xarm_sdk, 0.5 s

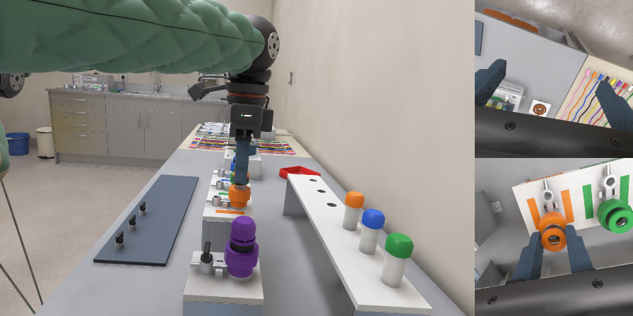R 781 -309 179, 0 0 -100, 13 99 0, 28. L 557 416 367, 0 0 -100, 0 100 0, 110. Base. Camera 701 -782 335, 15 95 -26, 99 -13 7
right.set_servo_cartesian([780.9, -309.4, 179.2, 179.8, -0.2, 172.5])
right.set_gripper_position(213)
left.set_servo_cartesian([556.7, 416.2, 367.2, -180.0, -0.1, 180.0])
left.set_gripper_position(850)
base.move(0.0, 0.0, 0.0)

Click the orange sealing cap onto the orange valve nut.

right.set_servo_cartesian([780.6, -309.6, 168.8, 179.8, -0.2, 172.7])
right.set_gripper_position(0)
left.set_servo_cartesian([556.7, 416.3, 367.1, -179.9, -0.1, 180.0])
